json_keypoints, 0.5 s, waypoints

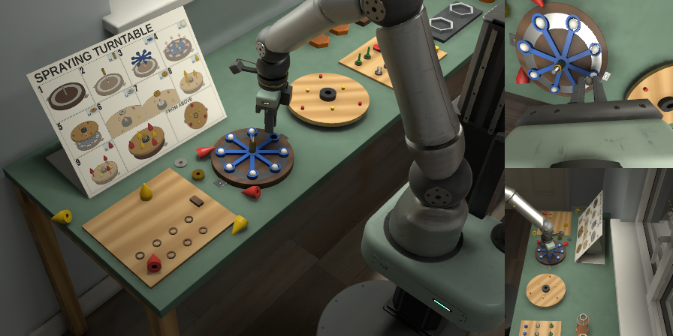R 51 -425 74, 0 0 -100, -89 -46 0, 15. Camera 882 282 978, -53 -49 -69, -68 73 1
{"arm": {"points": [50.8, -424.3, 193.8, 66.4, -416.7, 73.7, 35.6, -432.6, 73.8]}}

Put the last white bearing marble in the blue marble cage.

{"arm": {"points": [39.4, -421.7, 161.0, 53.3, -415.0, 40.9, 25.1, -429.5, 41.0]}}
